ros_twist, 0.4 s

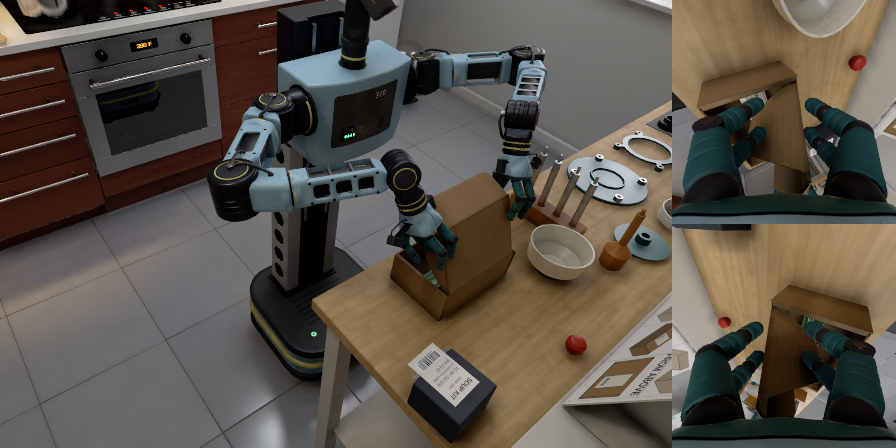R 497 -108 166, 36 30 -88, -90 -13 -41, 42, tips 19 -29 131, 19 29 131, -19 29 131, -19 -31 132. L 489 144 168, 36 -28 -89, 91 -9 40, 42, tips 19 29 131, 19 -29 131, -19 -29 131, -19 31 131. Base. Camera 922 -755 906, -56 48 -67, 60 80 8

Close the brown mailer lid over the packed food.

right_twist: {linear: {x: -0.029, y: 0.000, z: -0.053}, angular: {x: 0.01, y: -0.45, z: 0.01}}
right_gripper: {position: 0.042}
right_thumb: {thumb_x: 0.000, thumb_y: 0.000, thumb_z: 0.000}
right_index: {index_x: 0.000, index_y: 0.000, index_z: 0.000}
right_middle: {middle_x: 0.000, middle_y: 0.000, middle_z: 0.000}
right_ring: {ring_x: 0.000, ring_y: 0.002, ring_z: -0.001}
left_twist: {linear: {x: -0.027, y: 0.000, z: -0.050}, angular: {x: 0.01, y: -0.47, z: -0.01}}
left_gripper: {position: 0.042}
left_thumb: {thumb_x: 0.000, thumb_y: 0.000, thumb_z: 0.000}
left_index: {index_x: 0.000, index_y: 0.000, index_z: 0.000}
left_middle: {middle_x: 0.000, middle_y: 0.001, middle_z: 0.002}
left_ring: {ring_x: 0.000, ring_y: -0.005, ring_z: 0.001}
cmd_vel: {linear: {x: 0.000, y: 0.000}, angular: {z: 0.000}}
